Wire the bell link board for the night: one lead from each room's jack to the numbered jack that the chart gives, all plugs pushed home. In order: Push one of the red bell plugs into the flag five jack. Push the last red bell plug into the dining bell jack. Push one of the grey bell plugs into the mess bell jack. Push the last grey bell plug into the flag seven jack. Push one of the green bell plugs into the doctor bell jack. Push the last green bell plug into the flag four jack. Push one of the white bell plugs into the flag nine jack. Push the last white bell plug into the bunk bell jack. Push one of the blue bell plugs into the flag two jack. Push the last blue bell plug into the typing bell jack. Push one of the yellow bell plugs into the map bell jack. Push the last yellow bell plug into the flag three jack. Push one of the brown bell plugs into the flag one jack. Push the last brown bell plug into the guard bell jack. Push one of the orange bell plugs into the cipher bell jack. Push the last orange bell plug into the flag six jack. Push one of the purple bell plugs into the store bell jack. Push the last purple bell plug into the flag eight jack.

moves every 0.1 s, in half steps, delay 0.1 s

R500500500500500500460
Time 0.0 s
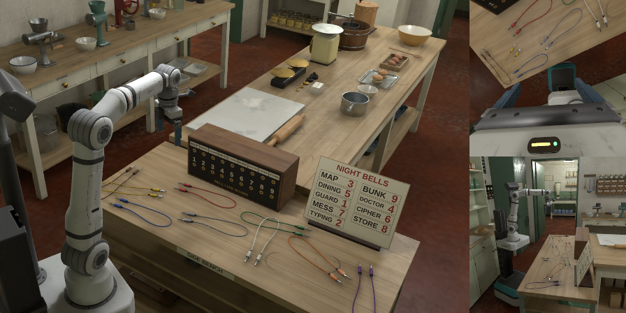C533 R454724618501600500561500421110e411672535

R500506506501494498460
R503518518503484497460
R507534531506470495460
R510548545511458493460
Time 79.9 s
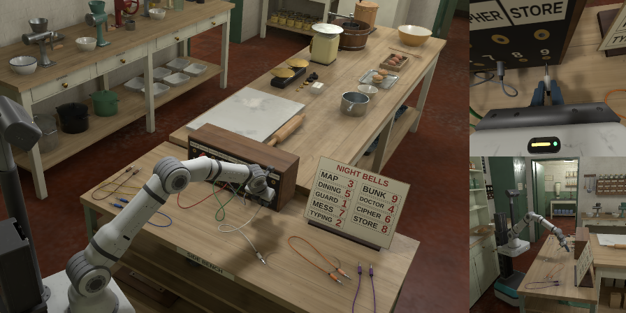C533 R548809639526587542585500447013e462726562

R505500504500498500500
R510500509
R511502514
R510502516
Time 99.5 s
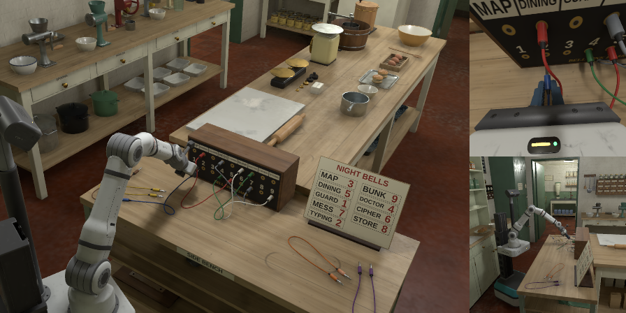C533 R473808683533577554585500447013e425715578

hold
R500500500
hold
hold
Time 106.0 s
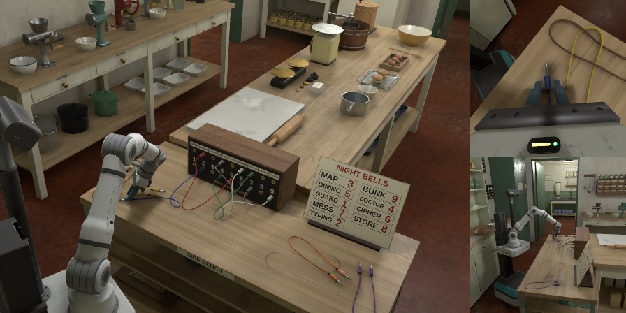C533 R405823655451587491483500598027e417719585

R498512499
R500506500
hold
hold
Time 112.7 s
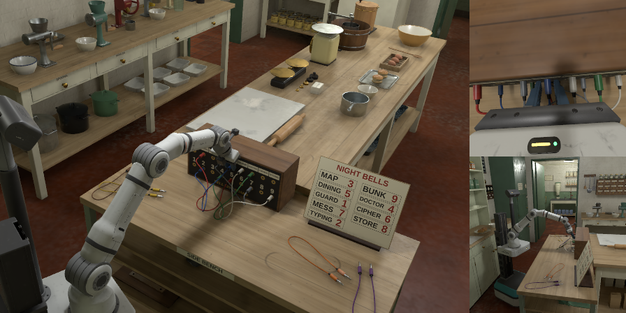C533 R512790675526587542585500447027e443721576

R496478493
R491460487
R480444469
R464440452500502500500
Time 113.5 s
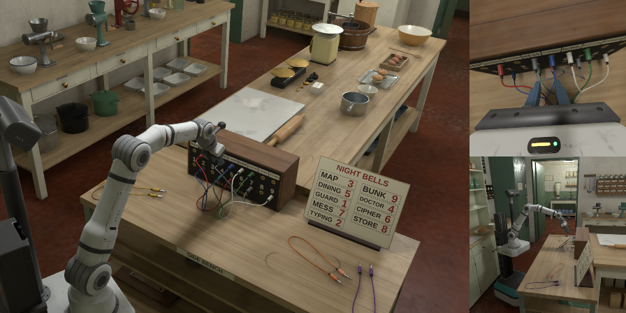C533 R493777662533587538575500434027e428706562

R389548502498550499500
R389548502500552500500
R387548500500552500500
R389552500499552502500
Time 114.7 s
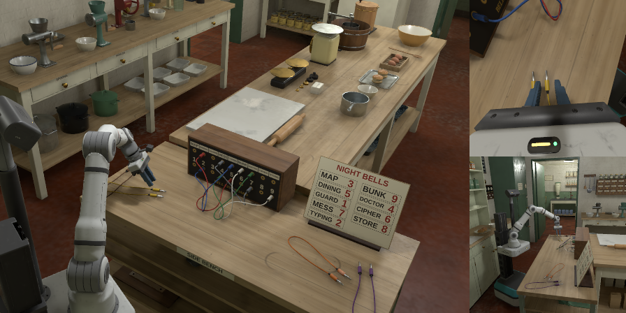C533 R428810663550586491483500401027e400717585

R496532499
hold
R501500498500500500500
R500498500
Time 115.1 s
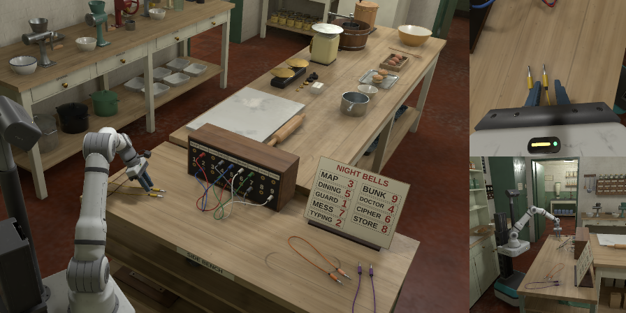C533 R427814663549587491482500402027e400719586

hold
R500502500
R504514501500498500500
R509526505500494500500
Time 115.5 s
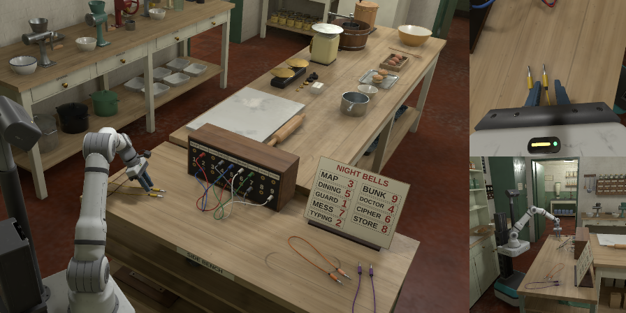C533 R428815663549587491482500402027e400719587

R511534505500494500500
R510534503500496500500
R506532502
R504528499
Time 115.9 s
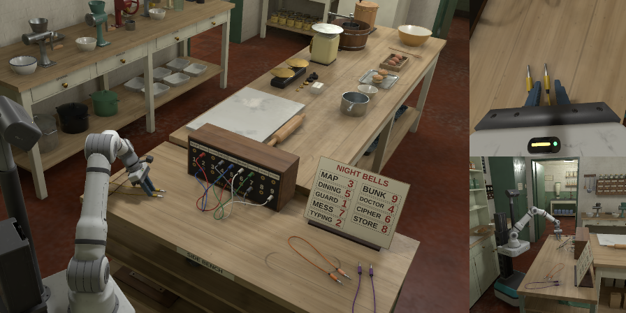C533 R429823664549587493485500401027e401722590

R502520499
R502512501
hold
hold
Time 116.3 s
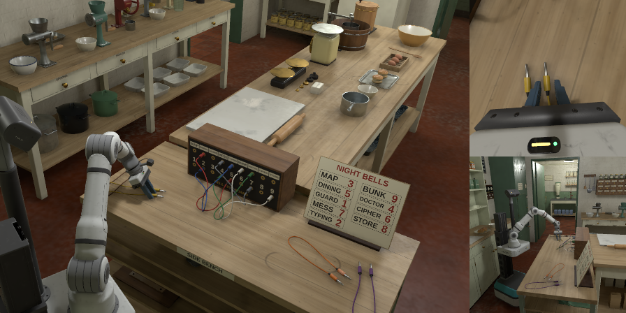C533 R430825664549587493485500401027e401723590

R500504500
R500502500500500500473
hold
hold
hold
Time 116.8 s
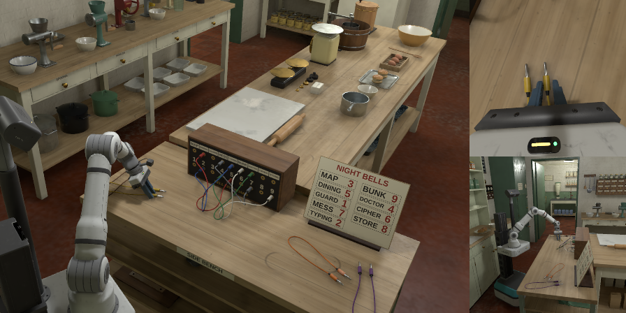C533 R430825664550587493485501401014e401722590

hold
R502502501
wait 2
R502480501
R501456502498498499500
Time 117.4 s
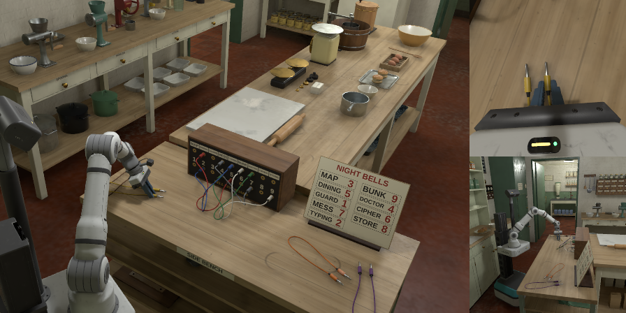C533 R430824664549587493485500401013e401722590

R499430504499494496500
R496414507498488491500
R494392513500482485500
R493378515499476483500
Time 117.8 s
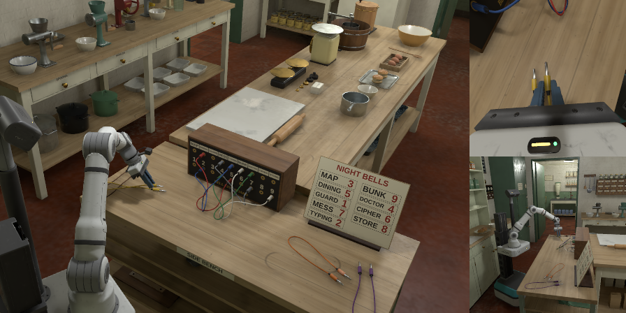C533 R429806666555584497494500400013e400716584

R491370516499472481500
R493368517500468479500
R493366517502462480500
R493366517503458482500
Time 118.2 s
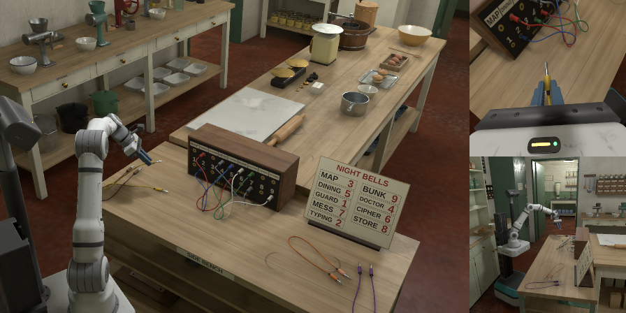C533 R428778669565575511517500401013e397708573

R492366519505456483500
R490368518508454481500
R490368518510452482500
R490366518511454484500
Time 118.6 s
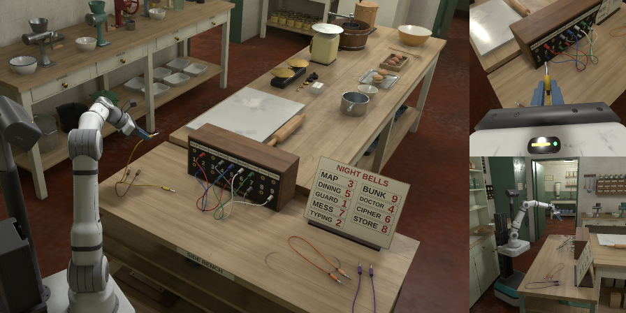C533 R426753672567567533545500410013e397702563

R492366519513456485500
R492370519513458485500
R493380515512464487500
R494394513512472489500
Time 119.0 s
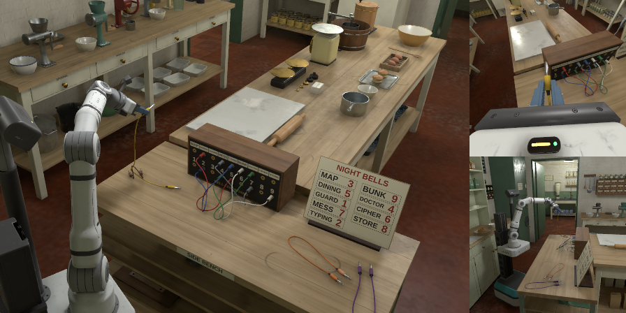C533 R424723676558554561572500431013e399696548

R494404513511478491500
R492408512511482491500
R493408510511484493500
R495408511511484493500
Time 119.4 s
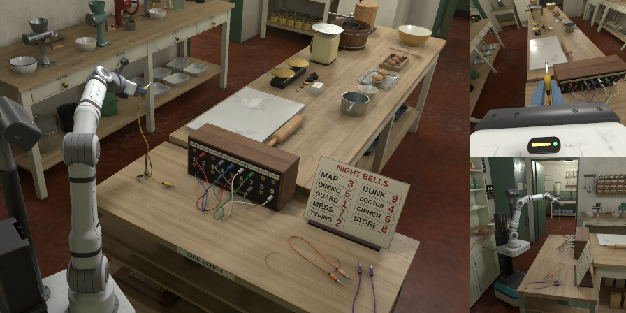C533 R423703678552546572581500442013e399695545

R495408511512484493500
R494408513512484493500
R495408511512484493500
R495408511512484493500
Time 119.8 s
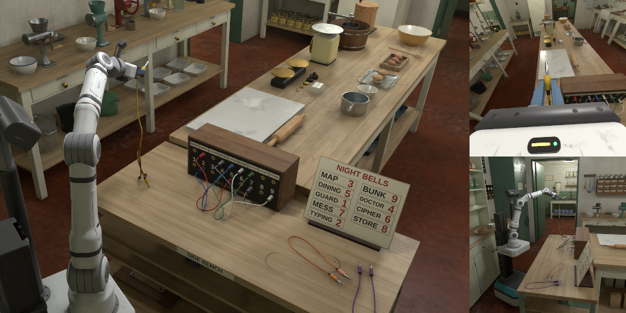C533 R421683681545537581587500451013e400695546

R495408511512484493500
R494410513512484493500
R495420511512486495500
R496436507509488497500
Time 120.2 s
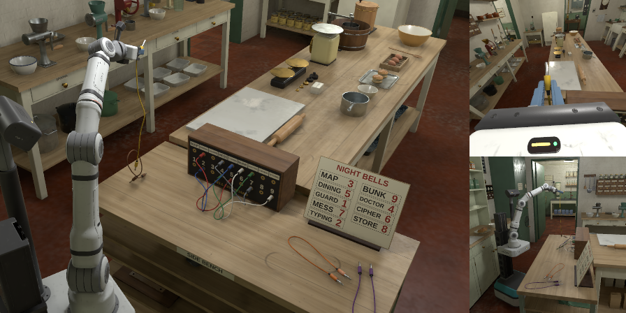C533 R420665683537529588592500461013e401697552

R497462503
hold
hold
hold
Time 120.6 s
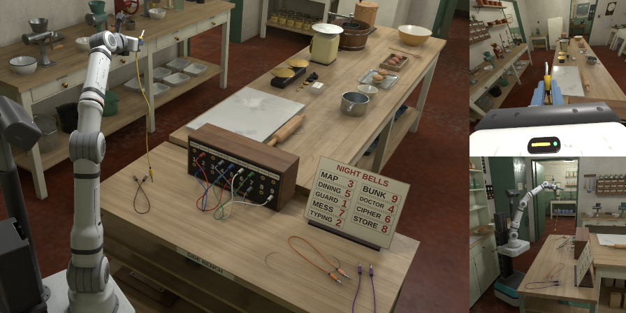C533 R420660683535526590593500464013e401698554

hold
hold
hold
hold
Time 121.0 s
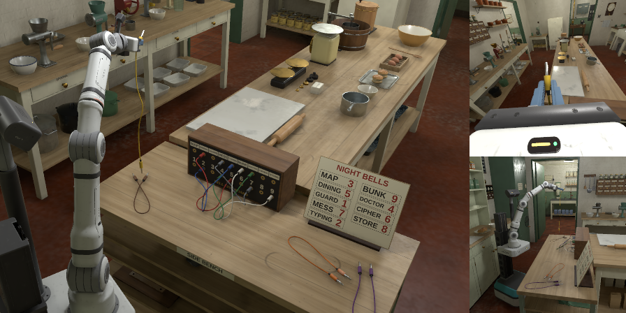C533 R420660683535526590593500464013e401698554

hold
hold
hold
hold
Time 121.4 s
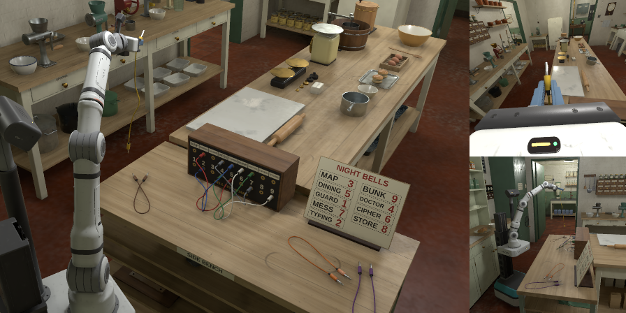C533 R420660683535526590593500464013e401698554

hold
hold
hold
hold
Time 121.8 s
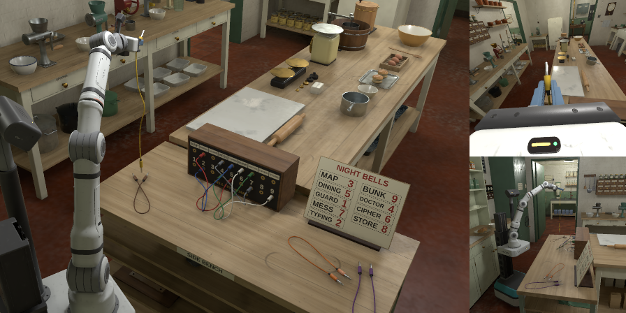C533 R420660683535526590593500464013e401698554

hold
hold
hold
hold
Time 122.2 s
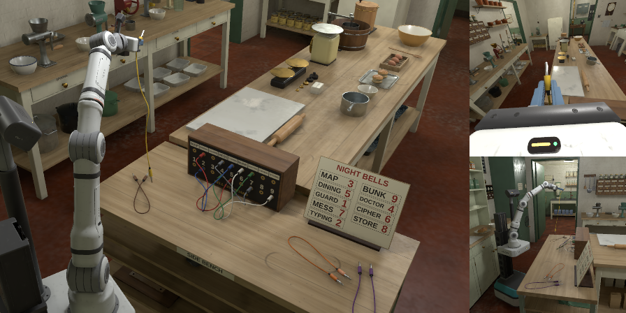C533 R420660683535526590593500464013e401698554

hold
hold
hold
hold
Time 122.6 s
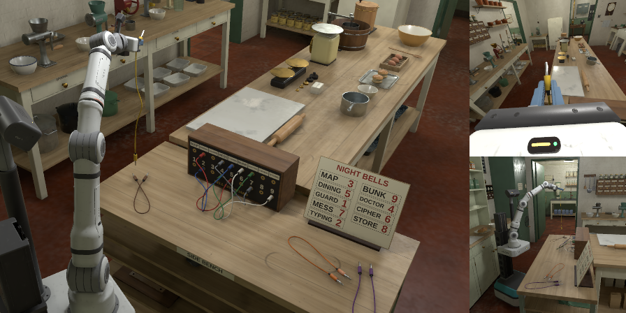C533 R420660683535526590593500464013e401698554

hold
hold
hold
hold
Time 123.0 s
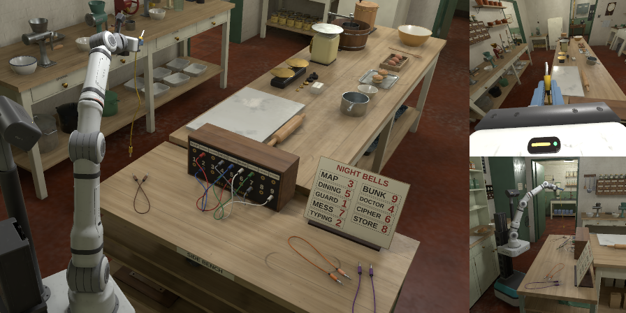C533 R420660683535526590593500464013e401698554

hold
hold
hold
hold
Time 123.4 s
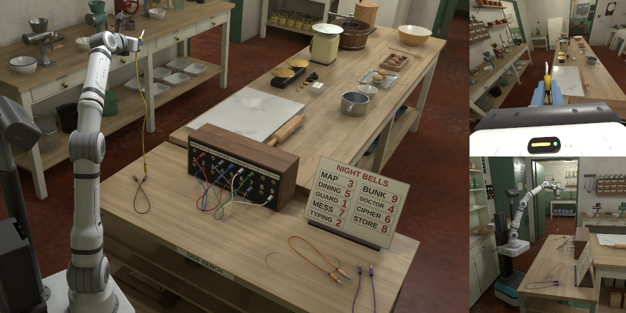C533 R420660683535526590593500464013e401698554

R519512493498500501500
R542524485493502502500
R561534477491502503500
R568540475488502505500
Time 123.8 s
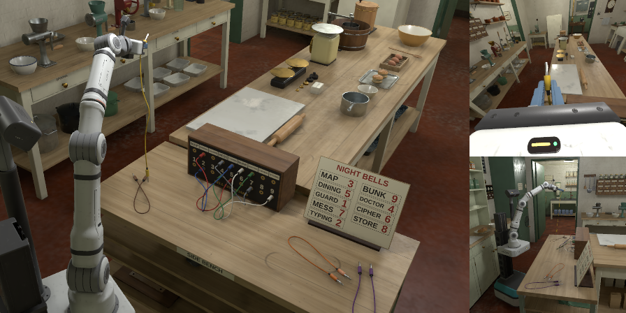C533 R427665681535530589593500463013e403696550

R571544473488504507500
R573544474486504506500
R573544474486504506500
R573542474488504505500
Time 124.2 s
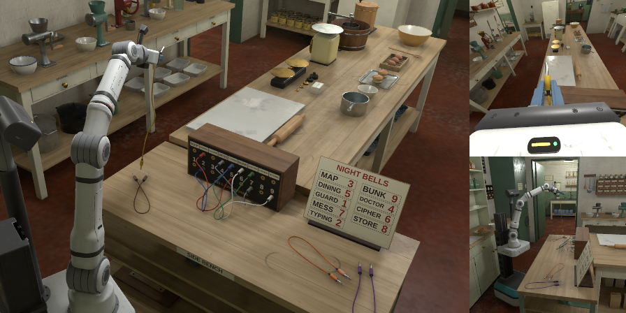C533 R442674675535540584592500461013e407695545

R573544472488504505500
R571546473486504506500
R568556476485504508500
R563572484483504507500
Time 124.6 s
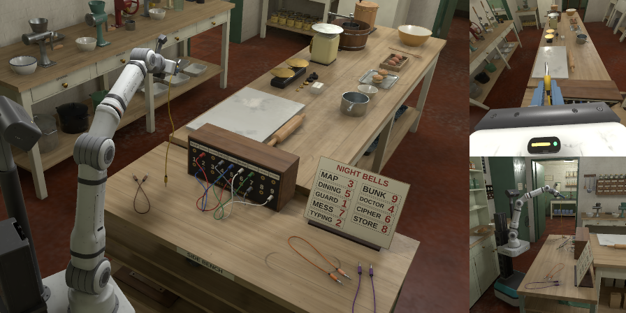C533 R457685670535550579591501459013e410695543

R548594494481506507500
R529616507481506509500
R509626519481506509500
R497628524481506509500
